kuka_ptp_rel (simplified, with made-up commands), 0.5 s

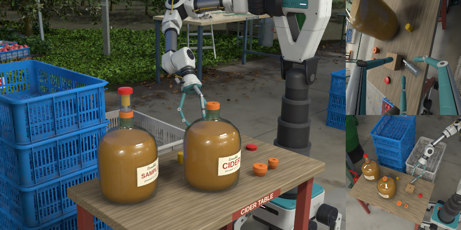R joints 81 68 -119 110 -70 20 -52, 457 -128 99, 25 62 -74, -29 -69 -67, 68, tips 0 -41 200, 35 20 199, -35 20 199. Torso joints 351. Camera 1658 1057 691, -63 -71 -32, -75 66 0

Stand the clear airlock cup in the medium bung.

PTP_REL {A1 -0.90, A2 -0.30, A3 0.08, A4 -0.44, A5 0.45, A6 -0.62, A7 -0.88}
GRIP(68.3)
